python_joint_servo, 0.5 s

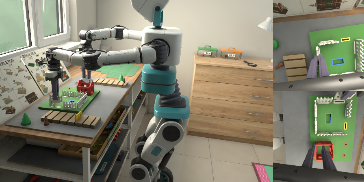R joints 92 18 -89 83 -89 92 -16, 499 -61 160, 0 -1 -100, 98 -17 0, 24. L joints 81 13 -82 47 79 -88 32, 616 146 84, 1 0 -100, -2 -100 0, 5. Torso joints 339. Base. Camera 8 1444 641, 10 -93 -34, -99 -13 5
right.servo_j([1.598, 0.322, -1.561, 1.441, -1.550, 1.598, -0.277])
right.gripper.move(0.024)
left.servo_j([1.407, 0.233, -1.427, 0.819, 1.381, -1.533, 0.556])
left.gripper.move(0.005)
torso.move(0.339)
base.move(0.000, 0.000, 0.000)

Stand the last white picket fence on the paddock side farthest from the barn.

left.servo_j([1.357, 0.218, -1.430, 0.785, 1.355, -1.481, 0.538])
left.gripper.move(0.000)
